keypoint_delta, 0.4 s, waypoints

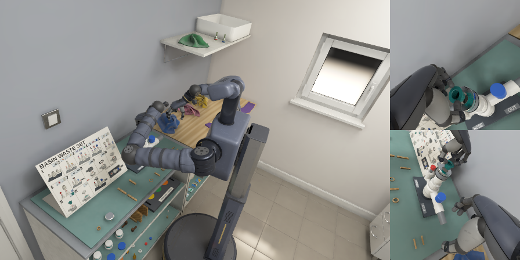R -4 846 1321, 0 100 0, -98 0 -20, 67, tips 15 6 125, 24 88 125, 6 87 126, -10 40 66, -22 39 60. L -185 861 1190, 0 100 0, 84 0 -54, 18, tips 17 -23 106, 17 -69 108, 6 -44 64, -10 -42 57, -22 -41 52. Base. Camera 1131, 8 57 82, 99 -14 0

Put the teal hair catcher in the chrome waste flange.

R501500500502501500493499499t500499500i500500500m500500500r500500500l500500500 L500511498487499508512499492t499498499i501505498m500500500r501500500l500500500 B500500500
